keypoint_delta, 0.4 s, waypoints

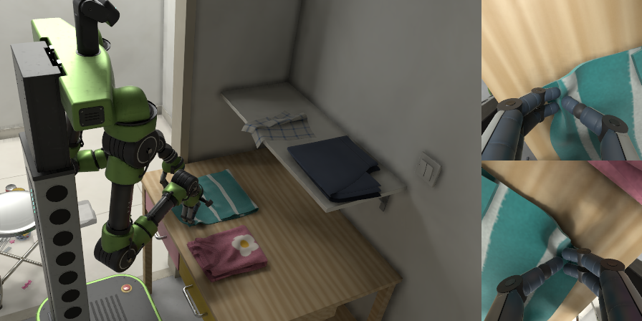R -53 1337 1475, 0 100 0, -41 0 -91, 0, tips 0 -7 141, 12 9 143, -12 9 143. L -143 1337 1652, 0 100 0, 100 0 1, 2, tips 0 9 141, 12 -10 144, -12 -10 144. Base. Camera 2104, 6 58 81, 99 -10 0

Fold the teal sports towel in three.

R501500504502500500502500500t500502500i500497500m500497500 L505500500497501500506501500t500491496i500508498m500508497 B500500500
